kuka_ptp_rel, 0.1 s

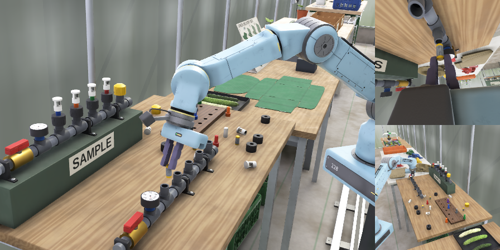R joints -5 54 -6 59 7 56 124, 790 63 128, 35 21 -91, -51 86 1, 12. Torso joints 512. Base. Camera 1078 882 571, -35 -86 -37, -93 36 5

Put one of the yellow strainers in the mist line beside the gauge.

PTP_REL {A1 -0.36, A2 0.29, A3 -0.12, A4 0.16, A5 0.41, A6 -1.65, A7 0.44}
GRIP(9.4)
